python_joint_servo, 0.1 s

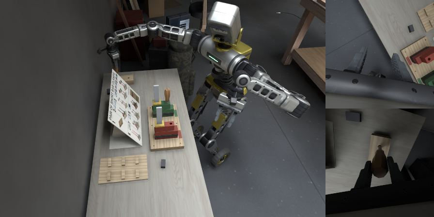R joints 103 51 -118 40 -72 85 -12, 522 -531 166, 0 -1 -100, -3 -100 1, 33. L joints 122 79 -89 122 -90 102 61, 385 358 332, 40 14 -91, 34 -94 0, 53. Torso joints 368. Base. Camera 962 722 1102, -38 -56 -74, -82 57 -1
right.servo_j([1.790, 0.893, -2.058, 0.703, -1.248, 1.477, -0.213])
right.gripper.move(0.033)
left.servo_j([2.124, 1.380, -1.557, 2.137, -1.573, 1.785, 1.058])
left.gripper.move(0.053)
torso.move(0.368)
base.move(0.000, 0.000, 0.000)

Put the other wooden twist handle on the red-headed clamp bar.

right.servo_j([1.885, 0.885, -2.045, 0.710, -1.278, 1.574, -0.302])
right.gripper.move(0.000)
left.servo_j([2.124, 1.382, -1.557, 2.137, -1.573, 1.785, 1.057])
